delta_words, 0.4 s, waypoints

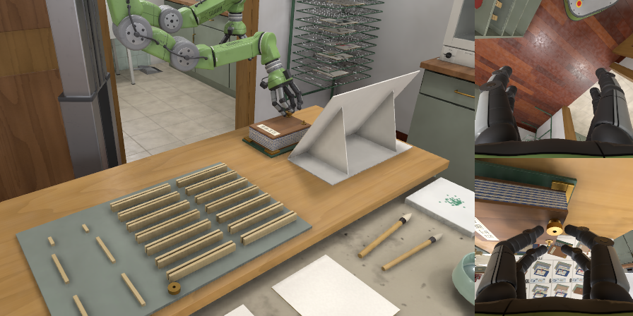R 204 555 1356, 41 83 -37, 67 0 74, 31, tips 18 -23 146, 18 25 147, -18 20 145, -18 -20 145. L -3 482 1803, 0 100 -1, -96 0 29, 126, tips 19 74 147, 18 -74 147, -18 -74 147, -18 74 147. Base. Camera 651, 1 49 87, 100 -2 0

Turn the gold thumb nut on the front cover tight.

R right 2 tipaway 1 ccw 5 tipleft 2 open 1t500499500i500500500m500504501r500496501 L right 0 cw 1t500499500i500500500m500501500r500500500 B500500500
